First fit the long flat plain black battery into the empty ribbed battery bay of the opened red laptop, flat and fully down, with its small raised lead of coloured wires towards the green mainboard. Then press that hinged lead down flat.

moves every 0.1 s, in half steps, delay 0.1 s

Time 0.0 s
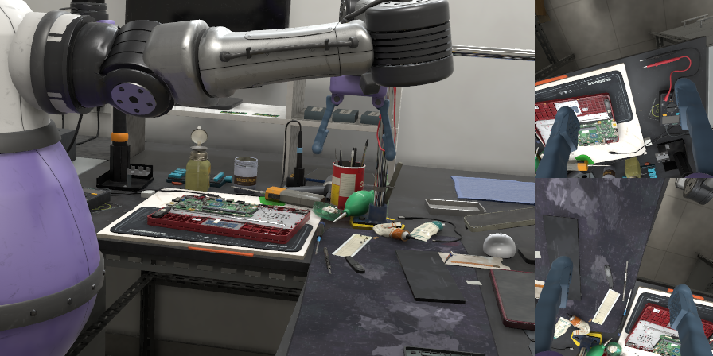C512 R536554559500600500402500518100e540504479 L420541609500600500402500518100e341496603

hold
R509508504503498500500
R524520515506498499500
R543536526510496500500
R560552537514492498500
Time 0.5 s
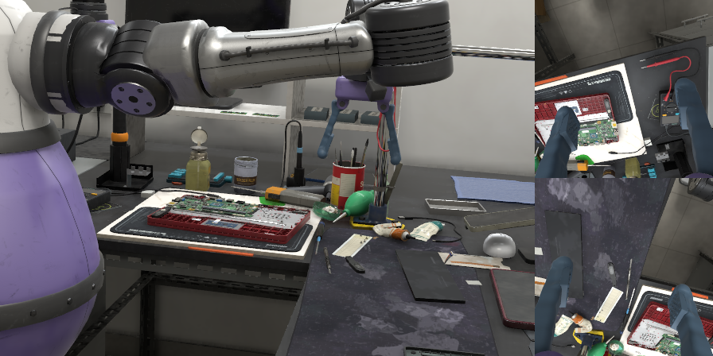C512 R542558562500600504401499516100e541505480 L420541609500600500402500518100e341496603

R572558543517492497500
R576560546520492497500
R576562548520492497500
R577564547520490497500
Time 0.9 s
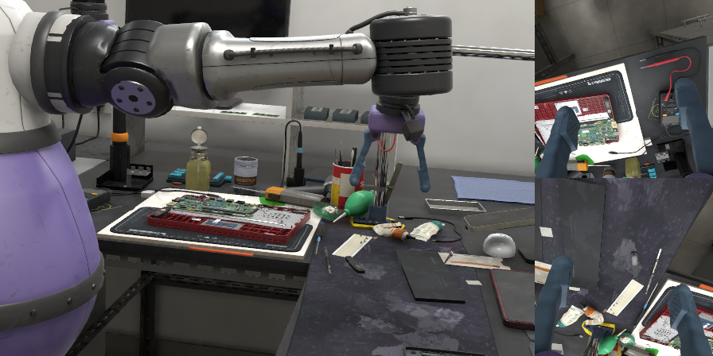C512 R558571572500599517400499510100e542510484 L420541609500600500402500518100e341496603

R576562546520490497500
R571558545520492497500
R558548535515494496500
R541534525511496495500
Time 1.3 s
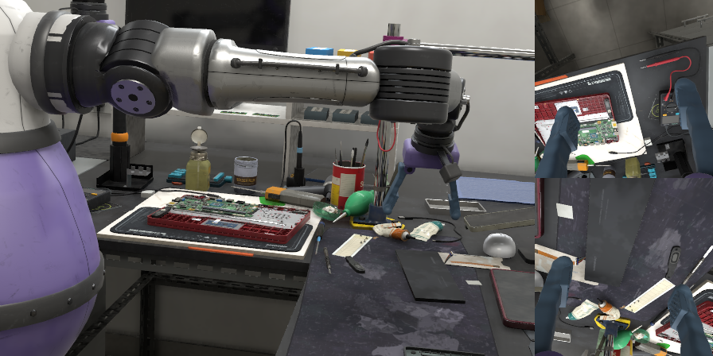C512 R573584581500596530400499503100e544520491 L420541609500600500402500518100e341496603

R524518515507498498500
hold
R502500501
hold
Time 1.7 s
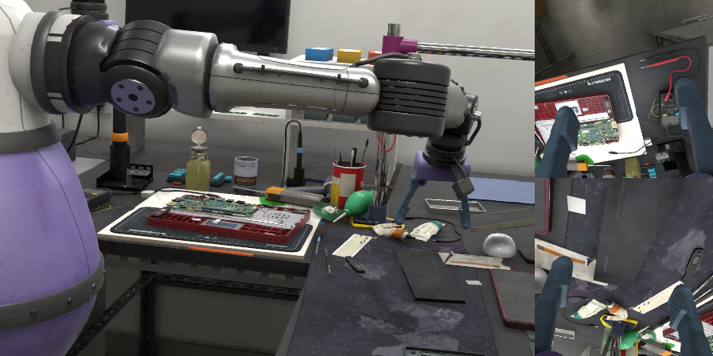C512 R576587583501595532400500502100e544522493 L420541609500600500402500518100e341496603

R500500500500500500493
R500512503
R501532506
R502558507
R502576507500502500500
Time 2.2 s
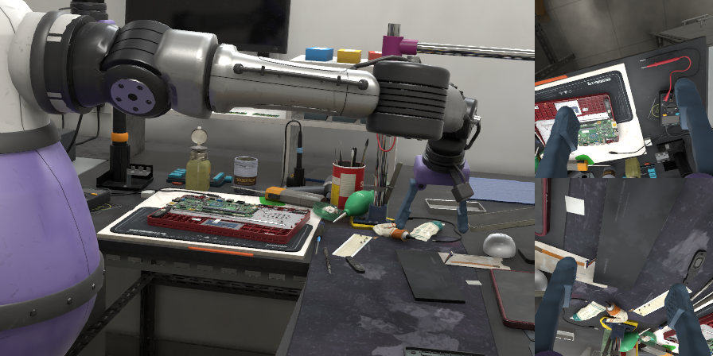C512 R576591584501595532400500502093e544525495 L420541609500600500402500518100e341496603

R502576507
R502564504
R502546501501500498500
R500532500
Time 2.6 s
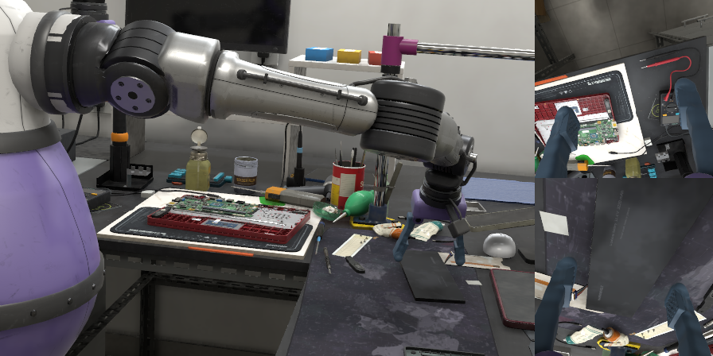C512 R577607585501595532400500503093e543531498 L420541609500600500402500518100e341496603

R499518502
R500508500
hold
hold
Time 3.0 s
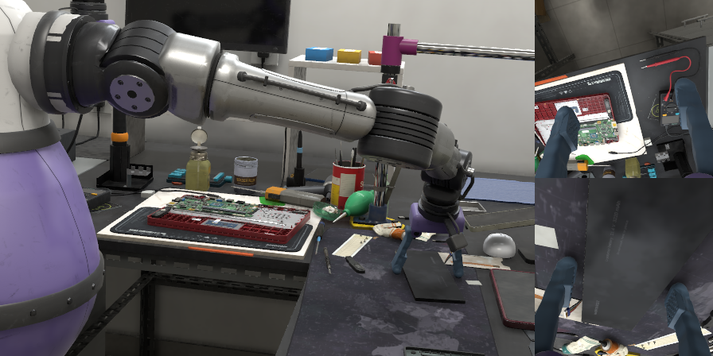C512 R576610585501594533400500503093e543532498 L420541609500600500402500518100e341496603

R500504500500500500472
hold
hold
hold
R500502500500500500490
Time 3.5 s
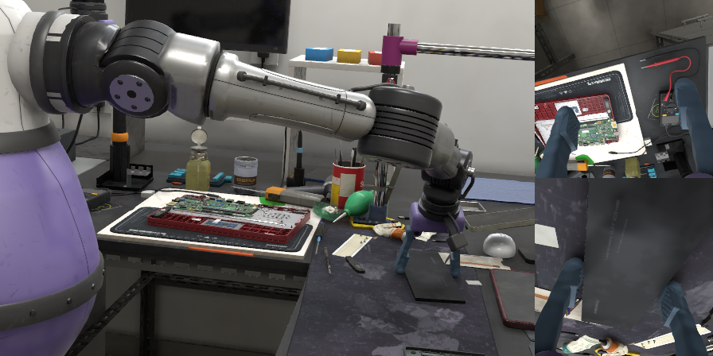C512 R576609585501594533400500503081e543532498 L420541609500600500402500518100e341496603

R500486500500500500490
R498466499500500500490
R492444504500496500500
R480434507500490500500
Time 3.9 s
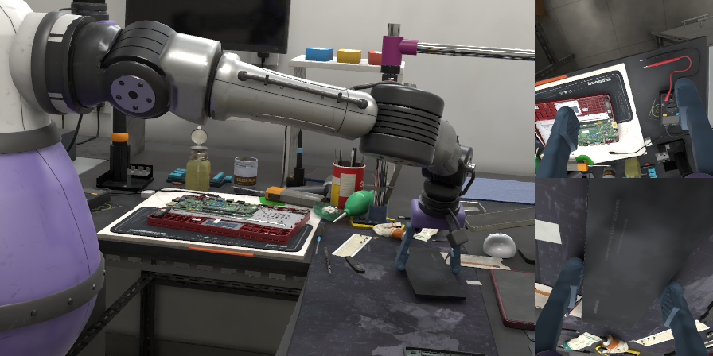C512 R576603585500594533400500502081e544529497 L420541609500600500402500518100e341496603

R467426515500484500500
R451422519500480500500
R439430522500474500500
R431446526499468502500
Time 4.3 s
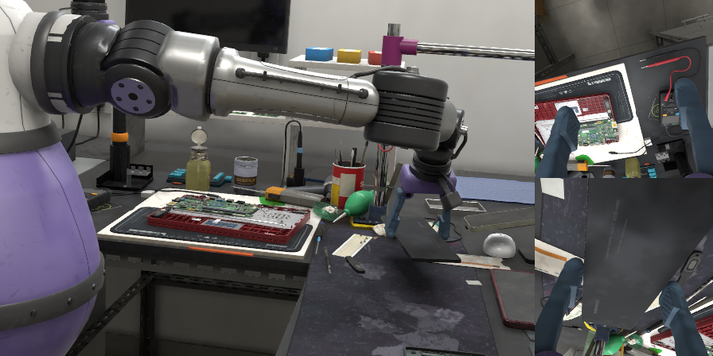C512 R567589588497594533401501489081e544525495 L420541609500600500402500518100e341496603

R425466532499464502500
R423480530500464500500
R424490529500466500500
R424496529499466502500
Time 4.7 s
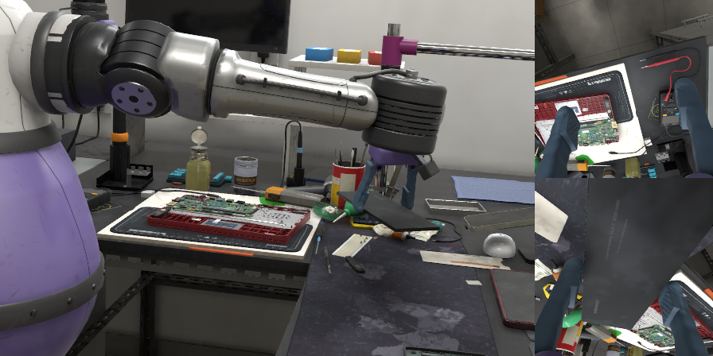C512 R551582595489595530407500463081e544529500 L420541609500600500402500518100e341496603

R423500530499466502500e496524536
R424500529502466501500e496518536
R424498529502466501500
R425498527500466500500
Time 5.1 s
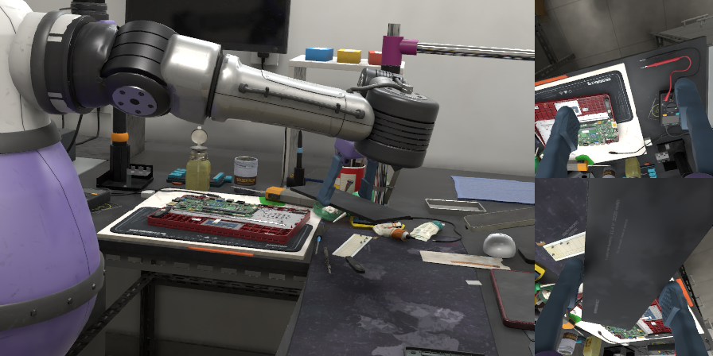C512 R534582601480595526420500440081e542534508 L420541609500600500402500518100e341496603

R424500529500464500500
R424500529499464502500
R424498529499466502500
R427500528500468500500
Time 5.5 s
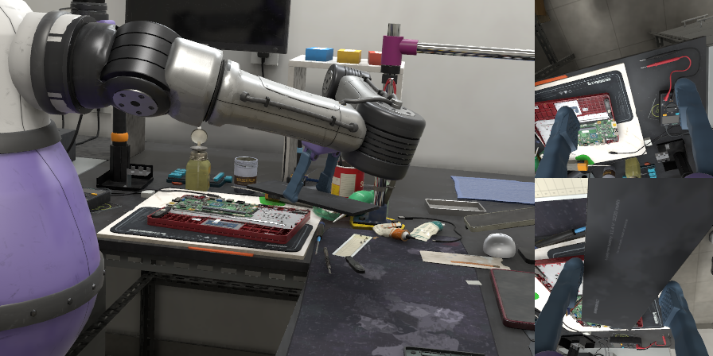C512 R515582608473595518441499419081e539540520 L420541609500600500402500518100e341496603

R428502527500468500500
R431506526500468500500
R435512524500472500500
R442516522500478500500
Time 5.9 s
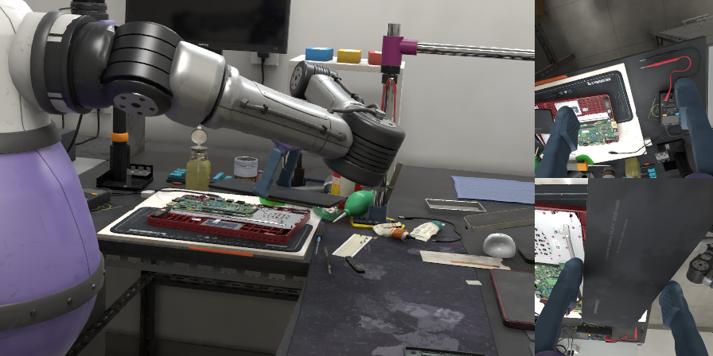C512 R502583614470595512460499408081e534545531 L420541609500600500402500518100e341496603

R455518517502484501500
R470516510502488501500
R485508504
hold
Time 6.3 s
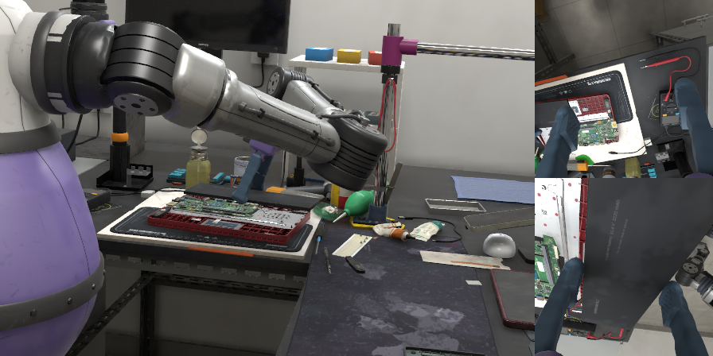C512 R493587617469595509471499404081e531548536 L420541609500600500402500518100e341496603

R500498500
hold
R499502502
R492510511
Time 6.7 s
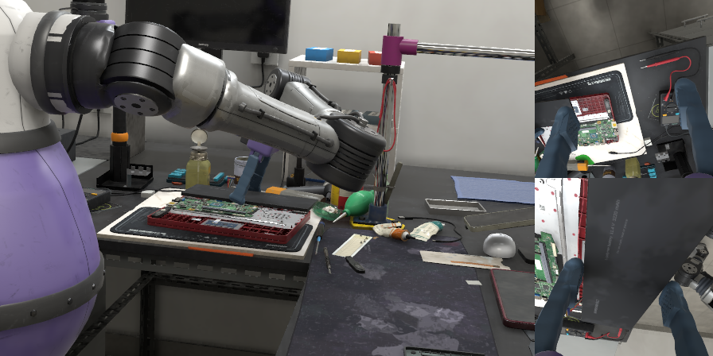C512 R493587617469595509470499404081e531548536 L420541609500600500402500518100e341496603

R482518521
R474524528498498499500
R472528532
R471528533
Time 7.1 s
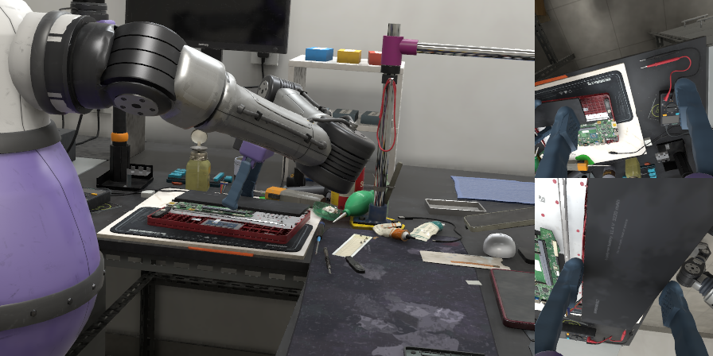C512 R488593623469595507471498404081e526550542 L420541609500600500402500518100e341496603

R472528534
R472530534
R473528530
R478522523
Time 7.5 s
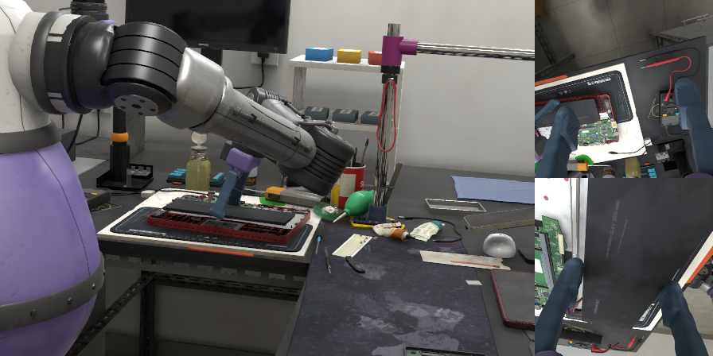C512 R482600630469595507471498404081e519553549 L420541609500600500402500518100e341496603

R485516517
R493514510
R498512503
hold
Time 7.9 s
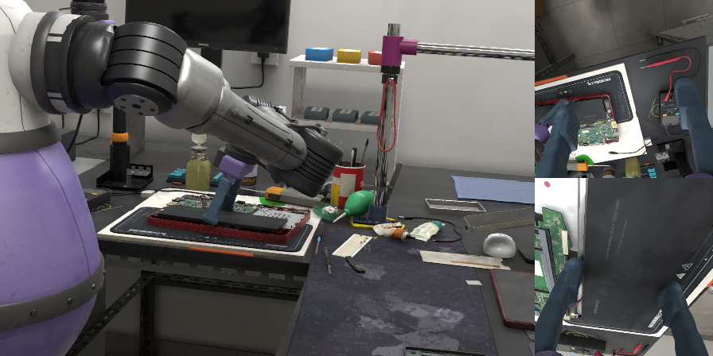C512 R480603632469595508471498404081e517555551 L420541609500600500402500518100e341496603

hold
R500500500500500500510
R500500500500500500508
R500500500
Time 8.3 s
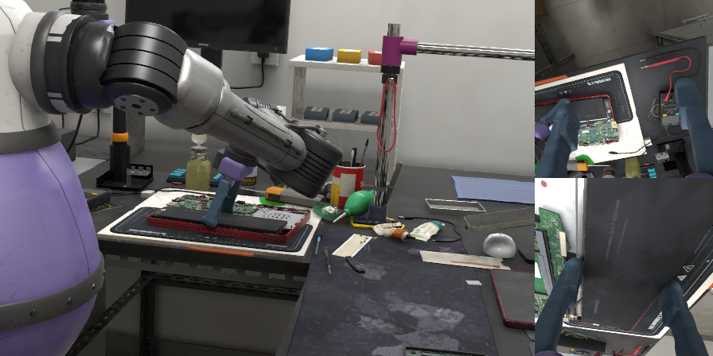C512 R480603632469595508471498404089e517555551 L420541609500600500402500518100e341496603

hold
hold
hold
R499484502500500500460
R494470508500500500460e502482511
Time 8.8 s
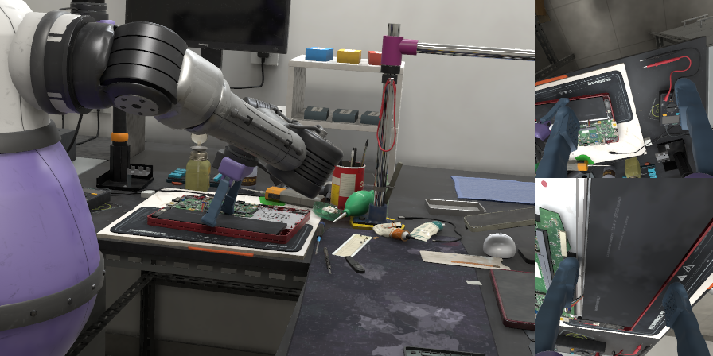C512 R479602633469595508471498404075e517554551 L420541609500600500402500518100e341496603

R482468521500500500460
R471478533500500500460
R466490540502500501460
R468498541502500501470
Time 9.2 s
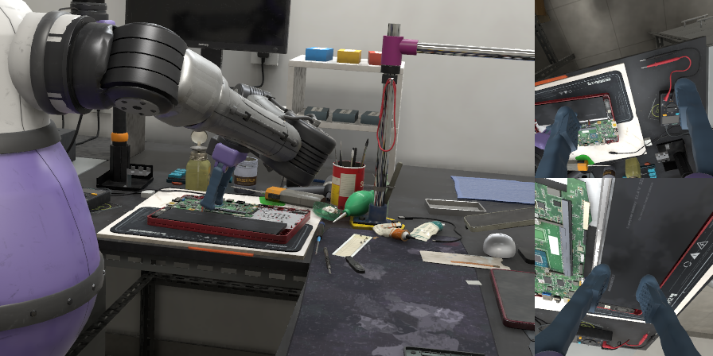C512 R474597639469595508471499404006e512551557 L420541609500600500402500518100e341496603

R472502539
R478508536
R491514533
R502518528
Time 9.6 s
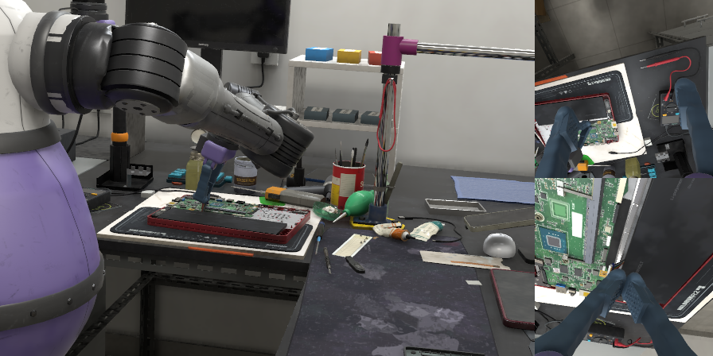C512 R470599647468595508472499404000e504550564 L420541609500600500402500518100e341496603

R506518522
R504518515
R503518510
R501518506
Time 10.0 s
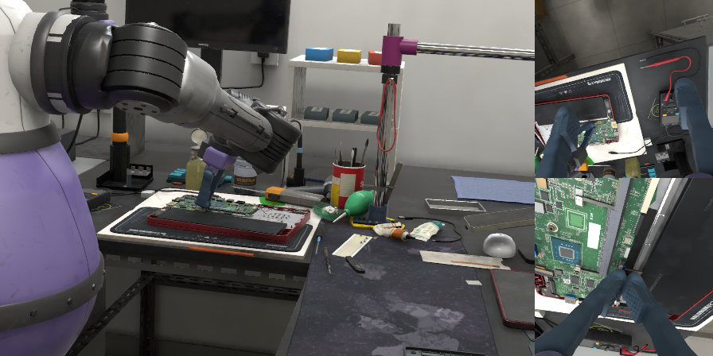C512 R470603651468594508471499404000e500550567 L420541609500600500402500518100e341496603

hold
hold
R501510498500500500500
hold
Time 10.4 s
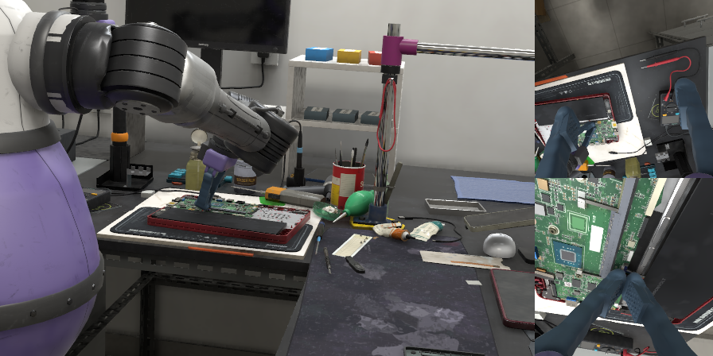C512 R470603651468594509471500404000e500550567 L420541609500600500402500518100e341496603

hold
hold
R501492498
R503474500500500500540
R506458495500500500540
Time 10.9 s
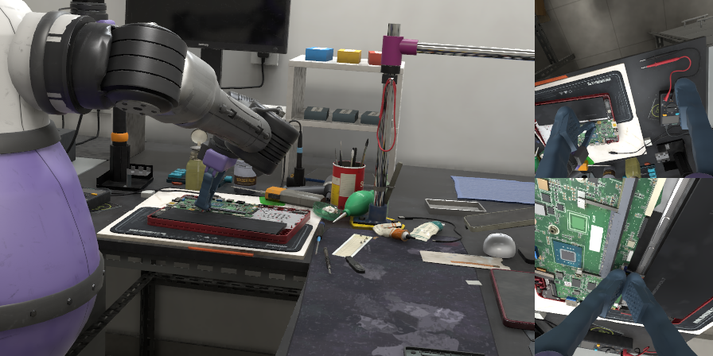C512 R471602651469595509471500404000e501549567 L420541609500600500402500518100e341496603

R511450485500500500540
R521444471500500500540
R532438459500500500540
R538434456499500502540
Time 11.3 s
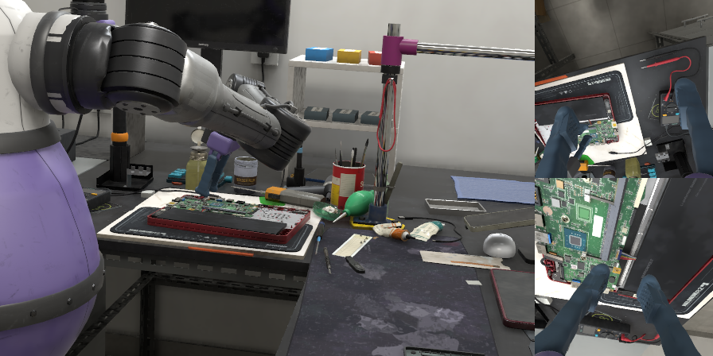C512 R474590646469595510471500404046e509547562 L420541609500600500402500518100e341496603

R534436458499500502540e548478468
R526452467498500499520
R518468479
R508484489499498502500
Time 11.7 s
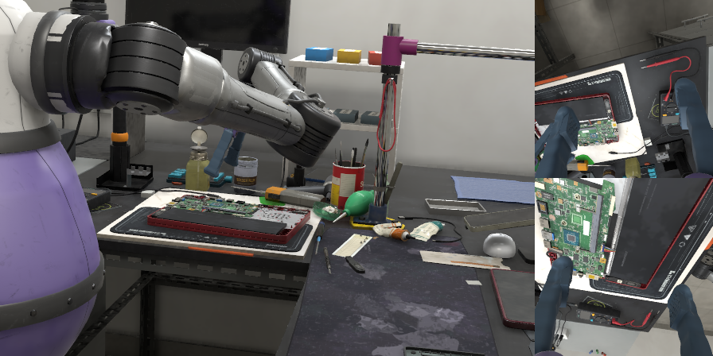C512 R481578638469595510471500404100e517543557 L420541609500600500402500518100e341496603

hold
R500502500
hold
hold
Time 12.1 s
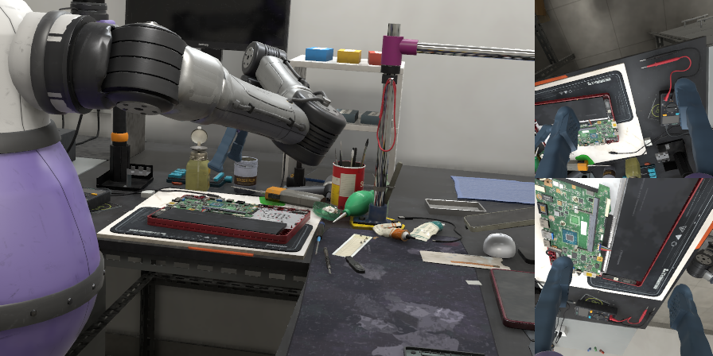C512 R482577637468594509472500404100e517543557 L420541609500600500402500518100e341496603

hold
hold
hold
hold
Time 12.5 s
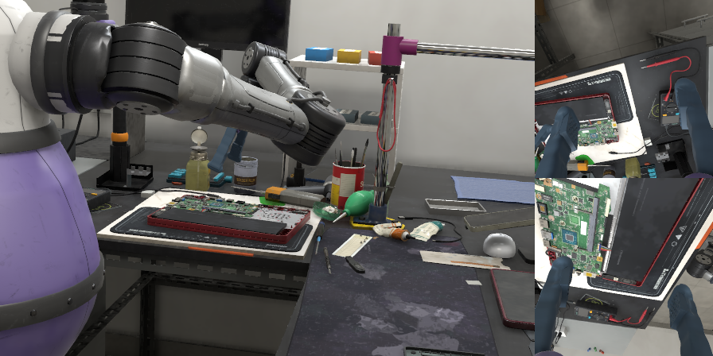C512 R481577637468594509472500404100e517543557 L420541609500600500402500518100e341496603

hold
hold
hold
hold
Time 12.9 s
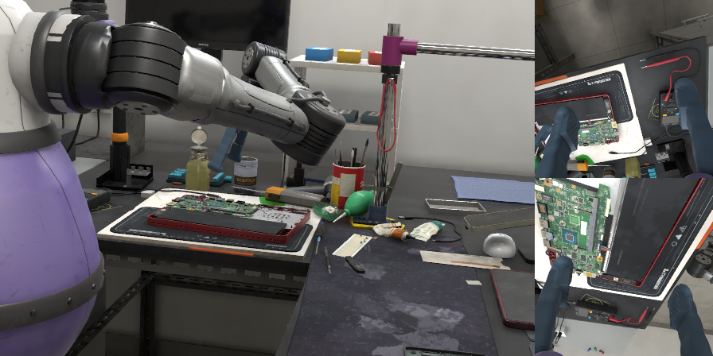C512 R481577637468594509472500404100e517543557 L420541609500600500402500518100e341496603

done
